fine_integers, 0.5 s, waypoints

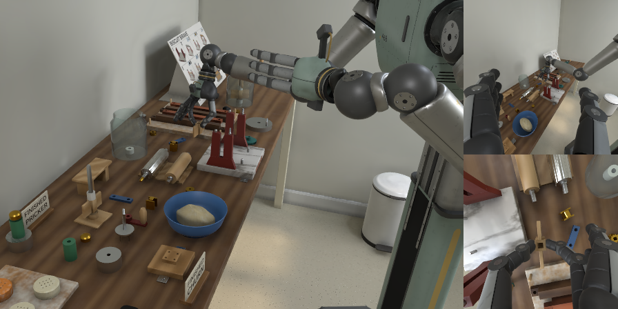R 596 -390 104, 16 30 -94, 88 -47 -1, 12, tips 0 -16 144, 23 79 145, 0 13 146, -23 84 143. L 439 224 504, 29 -95 -13, -95 -27 -11, 126, tips 0 76 145, 23 -74 147, 0 -74 147, -23 -74 147. Base. Camera 643 1136 792, -10 -88 -47, -100 8 6
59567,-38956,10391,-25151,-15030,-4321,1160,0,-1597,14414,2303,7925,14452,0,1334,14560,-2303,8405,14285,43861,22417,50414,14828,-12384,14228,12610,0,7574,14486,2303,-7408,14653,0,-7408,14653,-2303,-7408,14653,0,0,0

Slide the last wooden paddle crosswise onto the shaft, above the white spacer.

59570,-38945,13335,-25114,-15022,-4286,0,0,403,13481,2303,7802,14473,0,-1672,12959,-2303,7981,14413,43874,22424,50408,14829,-12389,14234,12610,0,7576,14485,2303,-7410,14652,0,-7410,14652,-2303,-7410,14652,6,27,0
